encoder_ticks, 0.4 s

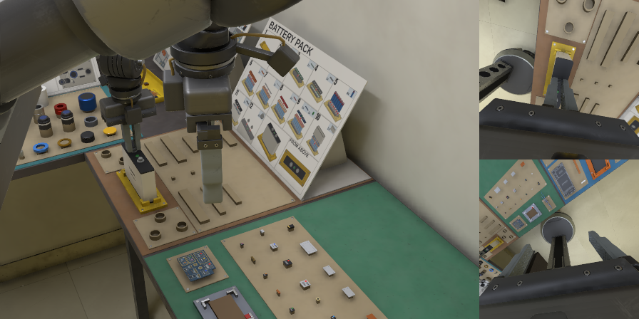R joints 120 18 -95 131 -74 24 -154, 371 -107 458, 0 0 -100, 0 -100 0, 110. L joints 42 86 -96 118 -41 -25 42, 223 508 107, 0 0 -100, 93 36 0, 9. Torso joints 920. Base. Camera 350 -723 868, 8 83 -55, 99 -10 -1
3412,2248,968,3544,1211,2320,297,110,2530,3024,960,3389,1580,1763,2524,9,920,0,0,2048

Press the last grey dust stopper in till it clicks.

3412,2245,967,3539,1210,2322,295,110,2523,3015,956,3375,1593,1765,2516,1,920,0,0,2048
